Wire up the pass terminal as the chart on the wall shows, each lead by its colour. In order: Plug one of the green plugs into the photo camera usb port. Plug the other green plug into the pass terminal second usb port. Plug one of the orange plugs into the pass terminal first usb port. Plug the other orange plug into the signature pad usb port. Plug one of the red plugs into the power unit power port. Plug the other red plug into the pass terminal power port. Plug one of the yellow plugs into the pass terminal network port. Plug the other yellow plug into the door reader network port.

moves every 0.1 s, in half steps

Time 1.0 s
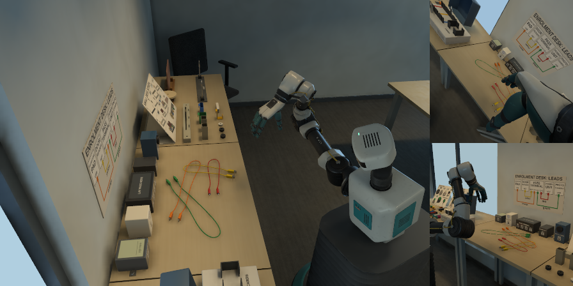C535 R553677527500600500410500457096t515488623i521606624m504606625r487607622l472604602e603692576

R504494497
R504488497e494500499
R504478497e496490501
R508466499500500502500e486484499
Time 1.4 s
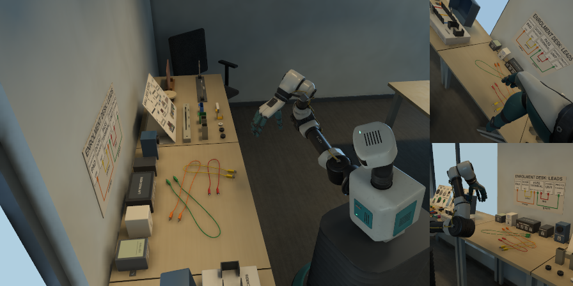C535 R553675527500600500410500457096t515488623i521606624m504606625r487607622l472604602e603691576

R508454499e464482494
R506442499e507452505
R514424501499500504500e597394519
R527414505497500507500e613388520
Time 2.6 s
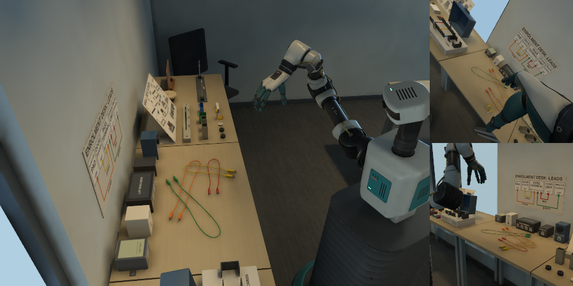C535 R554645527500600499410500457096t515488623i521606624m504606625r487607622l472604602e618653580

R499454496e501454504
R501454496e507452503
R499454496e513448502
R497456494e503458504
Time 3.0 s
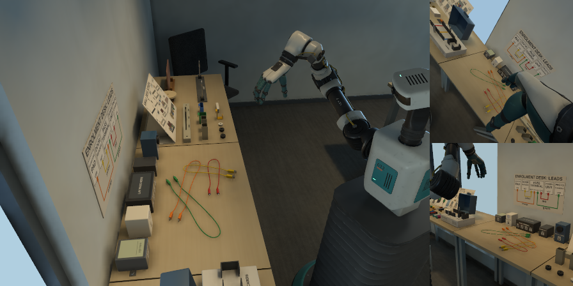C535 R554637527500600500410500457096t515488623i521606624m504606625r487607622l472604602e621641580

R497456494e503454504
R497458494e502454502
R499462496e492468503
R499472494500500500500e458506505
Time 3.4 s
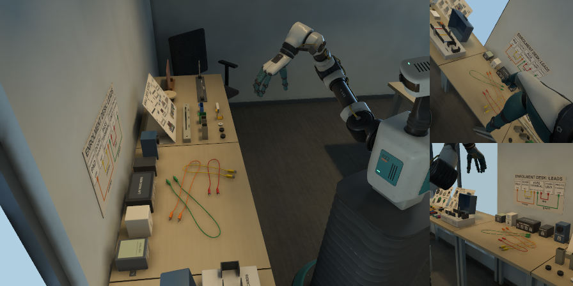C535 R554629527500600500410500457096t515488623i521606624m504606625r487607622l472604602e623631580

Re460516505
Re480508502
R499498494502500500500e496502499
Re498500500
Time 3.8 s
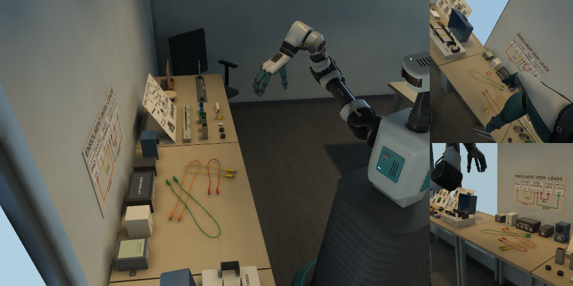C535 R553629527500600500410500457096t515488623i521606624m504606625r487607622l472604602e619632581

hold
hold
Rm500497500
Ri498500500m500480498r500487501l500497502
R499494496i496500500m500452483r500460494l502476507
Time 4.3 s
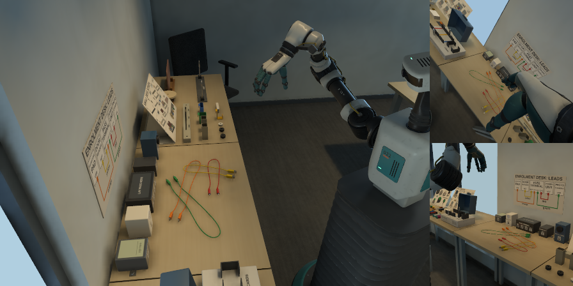C535 R553629527500600500410500457096t515488623i521606624m504601625r487604622l472604602e619632581

Ri495500500m502443459r502439468l506444494
Ri496500500m502459454r503448451l507438465
Rm502484466r502474452l505460454
Rr501494473l502489463
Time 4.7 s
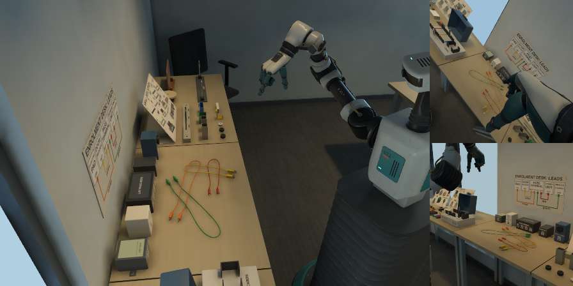C535 R553629527500600500410500457072t515488623i516605624m506544579r490540577l479538576e619632581

Rm500499495l500500487
Rt500502501i500496501r500500497l500501494
R481498495500502502500t500512501i500483501m500500499
R456502494501506504500
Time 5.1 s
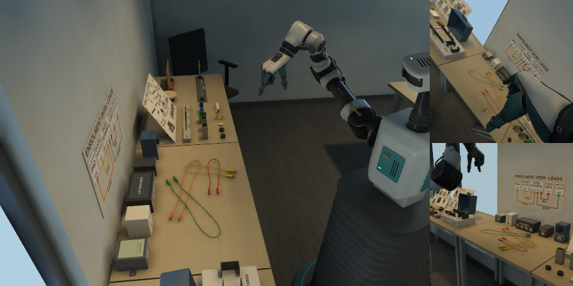C535 R552629527499600500410499457066t515490624i515599625m506543574r490540566l478539560e618632581

R431512490501512508500t500513501i500487500
R413522491502514512500i500487500
R403534491500514514500t500505499i500486501
R403540493502514514500t500509499i500487500
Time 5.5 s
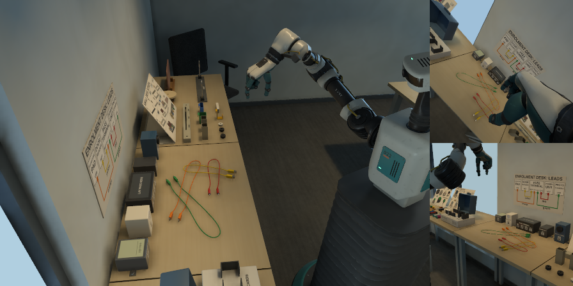C535 R535635527493600501406494466043t515503625i515580625m506544574r490540566l478539560e612632579

R405548492505514515500t500510500i500488500
R410554496505516515500t500510500i500487500
R416560497505514515500t500511500i500488500
R419566500507514517500t500510500i500494500
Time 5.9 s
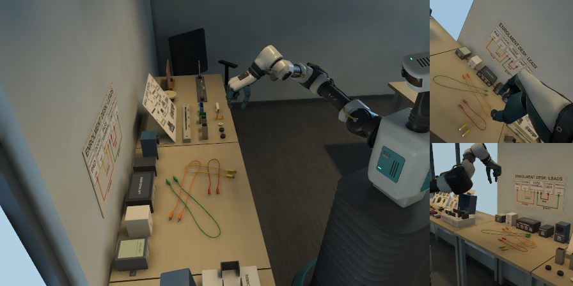C535 R516647527484598506404486475024t515515625i516565626m506544574r490540566l478539560e603639577

R427572503509512519500t500511500i500496500
R434580504511512518500t500511500i500498500
R442588506513510516500t500511500
R453592508515510516500t500507498i501492497m500500499r500500499
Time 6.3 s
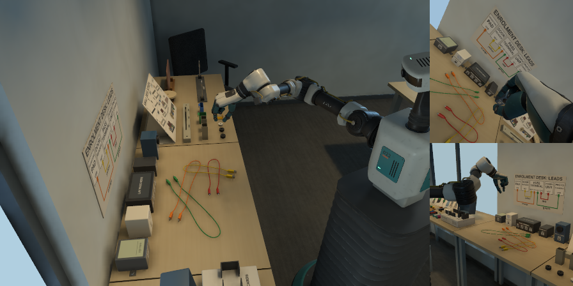C535 R501664529473595515405476481009t515528625i516561626m506544574r490540566l478539560e596653575

R463596509515508518500t500500499i500500499m500499500r501500500e484620477
R473598511517506517500t500505499i500496499m500499500e494620479
R483606509519504515500t501513497i501491497m500500498r500500498l501501498e514588487
R496602513521502515500t502523492i503480491m500500497r500500497e526540508
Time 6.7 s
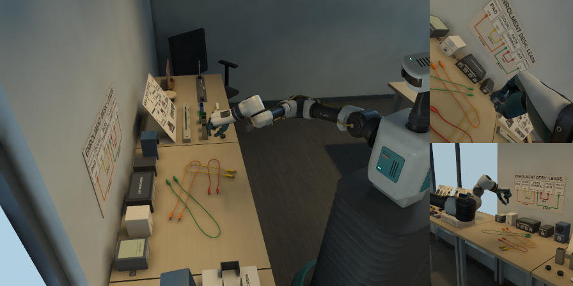C535 R494686533464589528407468482000t515535623i516555624m506543574r491540566l479539559e596673572

R508602511522498512500t499498501i499505501m500500499r499500500l501500500e534542506
R519600515522496512500i498510503m500500502r500500502l500500501e532530510
R529598515522496510500e539526513
R539594511524494508500t500496501l500500501e547550504
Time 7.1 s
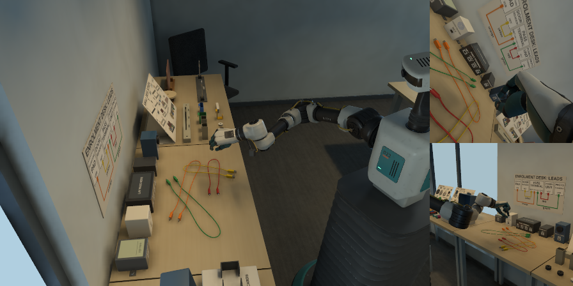C535 R497708537456580542410464475002t515534624i516559625m506543574r490540566l479539559e603680574

R546594508523492506500e554570496
R552592507525490504500e562568493
R552582507523490504500
R547568504519490503500
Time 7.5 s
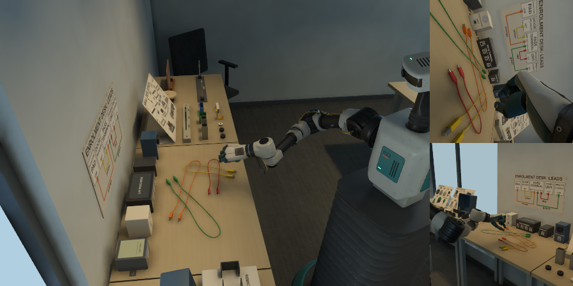C535 R507727539451570552413467463004t515533624i516560625m506544574r490540566l479539560e616694572

R533546500512492500500
R514518500
hold
hold
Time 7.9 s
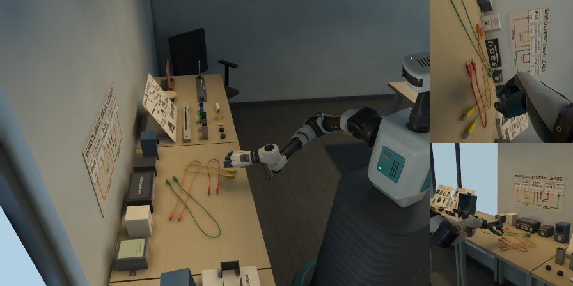C535 R512733540449567554415469458004t515533624i516560625m506544574r490540566l479539560e620697572

hold
hold
R501496496
R501494496
R501494496
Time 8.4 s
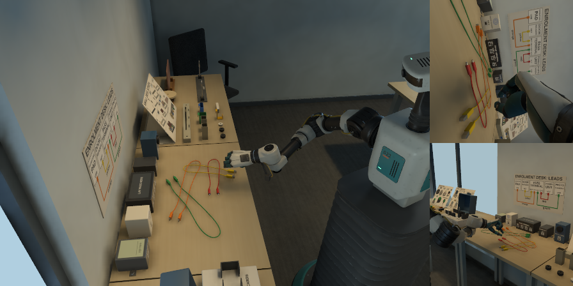C535 R512733539449567553415469458004t515533624i516560625m506544574r490540566l479539560e620697572

hold
hold
hold
B500495503
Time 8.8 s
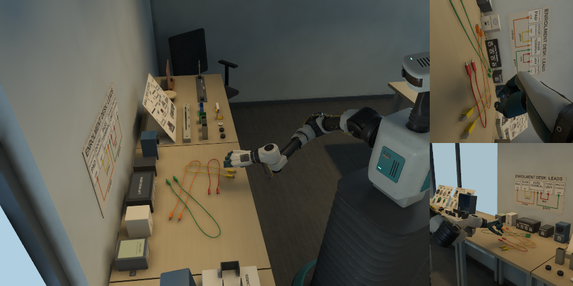C535 R512733539449567554415469458004t515533624i516560625m506544574r490540566l479539560e620697572

B499486508
B499476514
B499468519
B499461523
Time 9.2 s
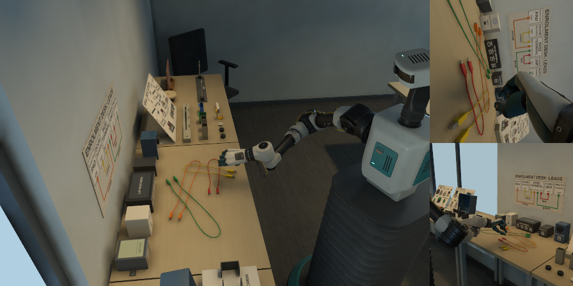C535 R504733542447567551417469454004t515533624i516560625m506544574r490540566l479539560e612697579

B499457524
B499455526
B499458525
B499462523
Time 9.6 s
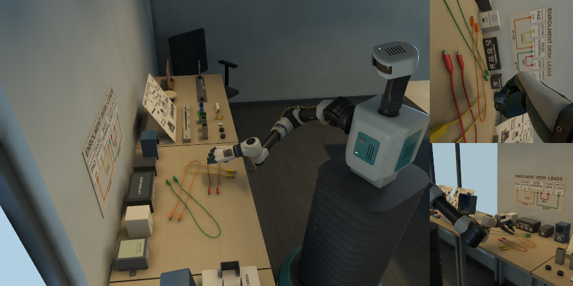C535 R491733547443568547420469448004t515533624i516560625m506544574r490540566l479539560e596697591

B500468519
B500475514
B499485508
hold
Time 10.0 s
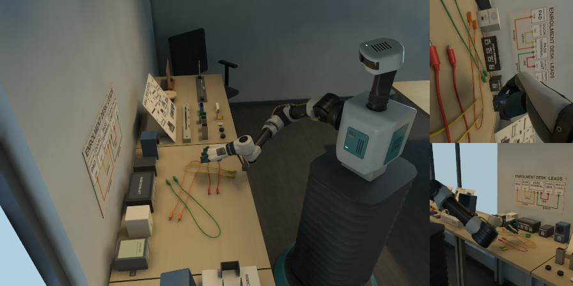C535 R484733549441568545422469445004t515533624i516560625m506544574r490540566l479539560e587697598

hold
hold
hold
hold
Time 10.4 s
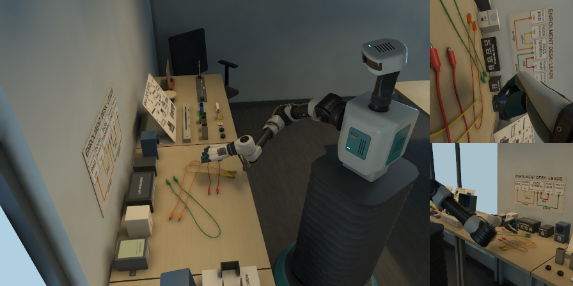C535 R485733548441567545422469445004t515533624i516560625m506544574r490540566l479539560e587697598

R498500500 E500504
E501524
E503555
E505587
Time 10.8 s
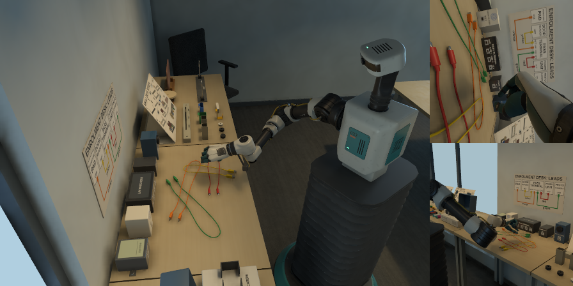C535 R484733549441567545422469445004t515533624i516560625m506544574r490540566l479539560e587697598

R502496498 E506607
E506608
E505588
E503555
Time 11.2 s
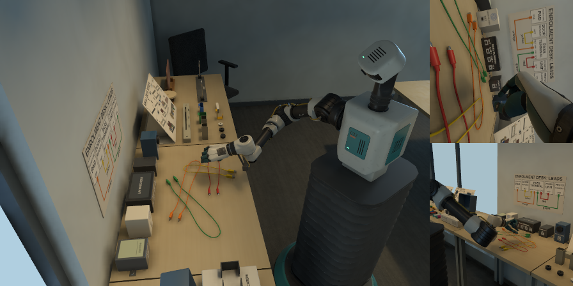C535 R484733549441567545422469445004t515533624i516560625m506544574r490540566l479539560e586697598

hold
hold
hold
hold
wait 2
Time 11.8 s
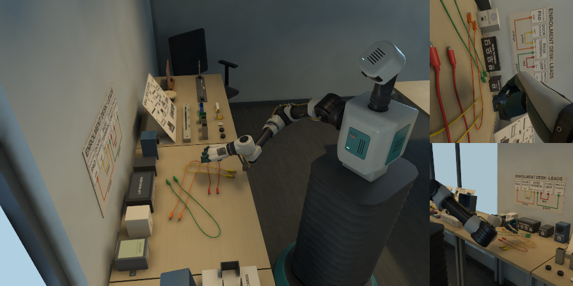C535 R484733549441567545422469445004t515533624i516560625m506544574r490540566l479539560e586697598

R476498494
R448502489
R424510483
R410520479
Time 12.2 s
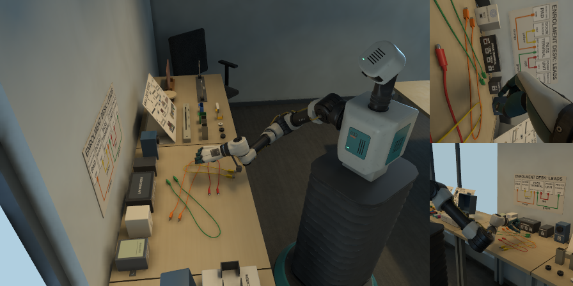C535 R475734547442568545422469445004t515533624i516560625m506544574r490540566l479539560e585709587

R406526477500500502500
R412528479
R428528483
R446526487
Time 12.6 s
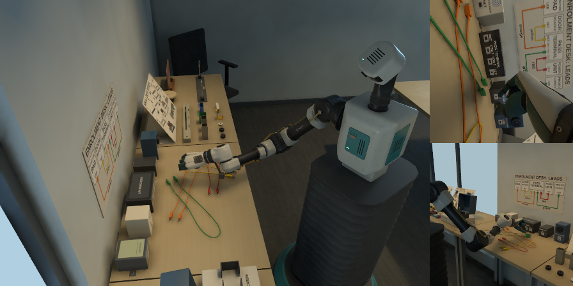C535 R456741543442567545422469446004t515533624i516560625m506544574r490540566l479539560e577720566

R466526494
R480522496
R492512498
hold
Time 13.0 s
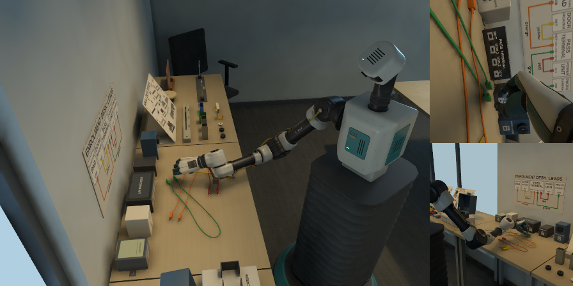C535 R450746542441567545422469446004t515533624i516560625m506544574r490540566l479539560e573721558

hold
hold
R502496500500502500500
R502498500
R506506500500498500500
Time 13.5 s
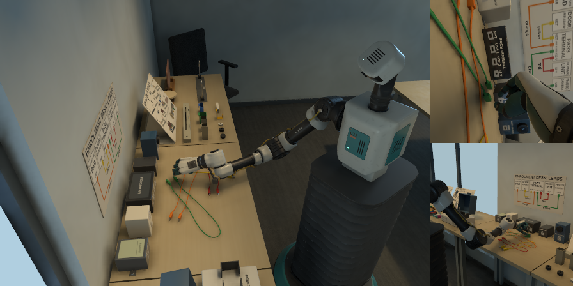C535 R450746542442567546422469446004t515533624i516560625m506544574r490540566l479539560e573721558

R510514500500496500500
R508518500
R506516500
R504512498
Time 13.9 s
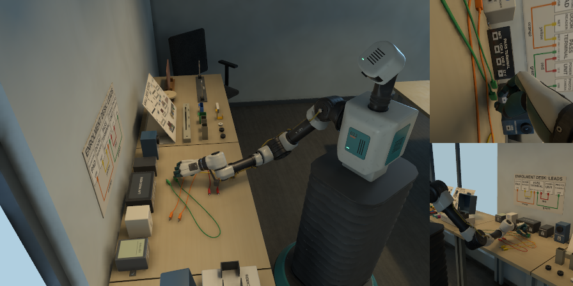C535 R451750542441567545423469445004t515533624i516560625m506544574r490540566l479539560e574722558

R502508498498500502500
R498502498496500506500
R496502496494500508500
R492502494494500508500
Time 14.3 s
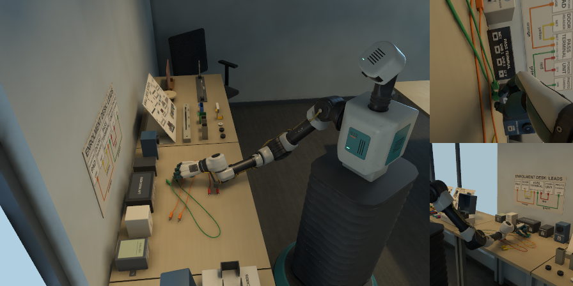C535 R451751542439566543424465446004t515533624i515561625m506544574r490540566l479539560e574722558

R492502494494500506500
R492502494498500502500
R492502494504500496500i500499500
R492502494510500488500
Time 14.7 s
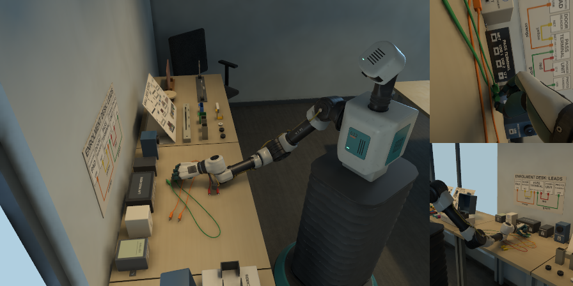C535 R448752540437566542425463446005t515533624i515562626m506544574r490540566l479539560e573722555

R492500494516500478500t500498500i500499500
R494498492520500474500
R494500492522500470500i500501500
R494502492522500468500
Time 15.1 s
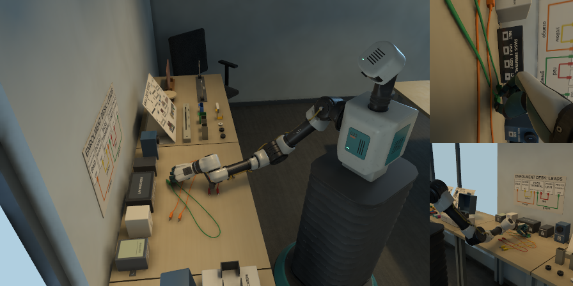C535 R447753540450570551420484443007t514531624i515562626m506544574r490540566l479539560e567720548

R494502492520500470500
R498500494514500482500
hold
R504498500500500498500
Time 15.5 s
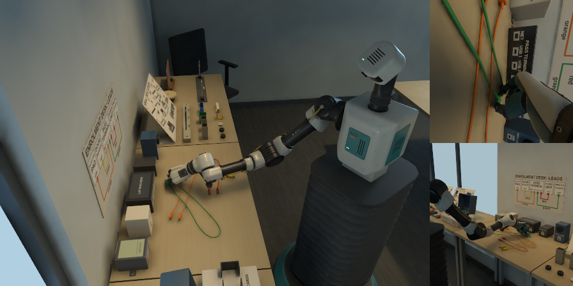C535 R446754539460571558419502442007t515530624i515562625m506544574r490540566l479539560e562717541

Rt501505500i501495500
hold
Ri501494500
Rt500503499i501495498
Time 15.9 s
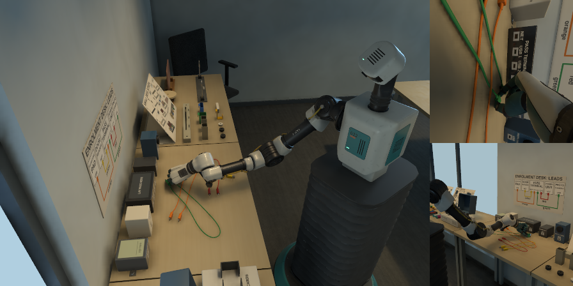C535 R446754538460571558419502442005t515532625i515561626m506544574r490540566l479539560e562717541

Rt500507498i501491497m500500498r500500498l500500498
Rt501512496i502488495m500500497r500500497
Rl501500497
Ri502487496m500500497r500500497
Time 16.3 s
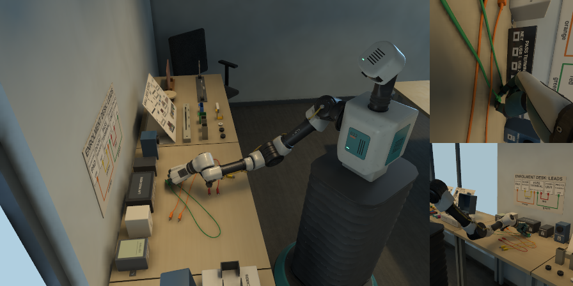C535 R446754538460571558419502442004t515533624i516560625m506544572r490540564l479539557e562717541

Rm500500497r500500497l501501498
Rt501511497m500500497l500500498
Rm500500497r500500497l500500498
hold
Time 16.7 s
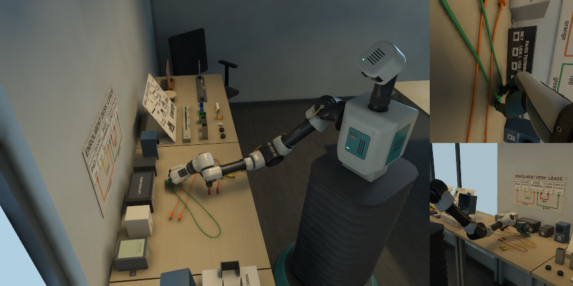C535 R446754538460571558419502442004t515533624i515560626m506544568r491540560l479540555e562717541

R504496502m500500497r500500497l500501498
R508478498500496500500
R510458494500488500500m500500497r500501498l500501498
R514446486500478502500t501508498i501492498m500500497l500501498
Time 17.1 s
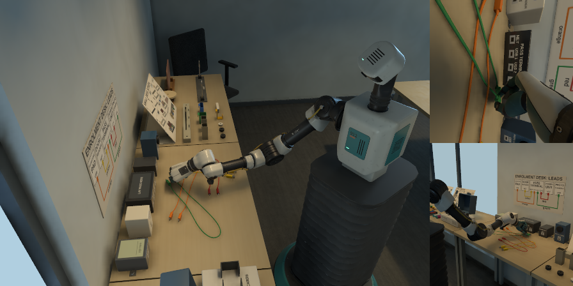C535 R447749537457571555422502437004t515533624i516560626m506544565r491540558l479541552e563717544

R520450482500470502500t501506499i501495499r499501499l500501499
R522460480500468502500t501506498i501494498m500500501r499502500
R520466480500468500500t501508498i501492497m500500501l500500501
R520470478500466500500t501509497i501491497
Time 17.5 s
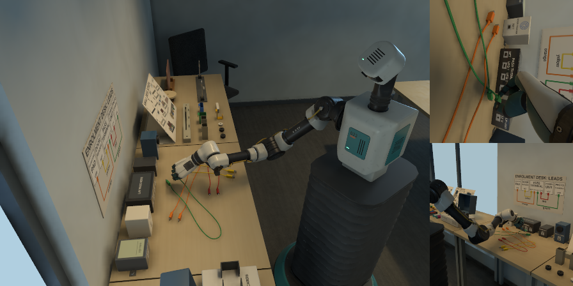C535 R451741533444570544439502421005t515532624i515560626m506544565r490542558l478541552e566718553

R522474478500466500500t501510497i502490497m500501499r500501499l501500500
R522478478500466502500t501511497i502489497l500500499
R520478480500466502500t501512497i502488496m500501498
R520480480500466500500r500500499
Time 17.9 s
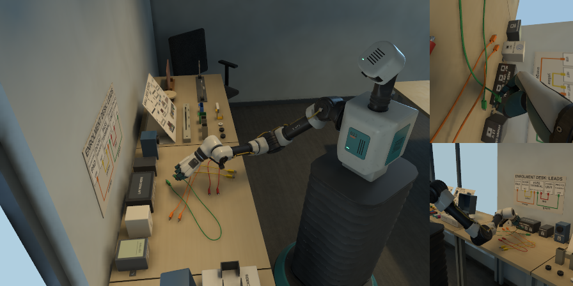C535 R454737527434569529461502408005t515533624i516560626m506545563r490543557l478541551e567715562

R522484478500466500500
R520490480498468500500
R518494482498472500500
R512494488500482500500
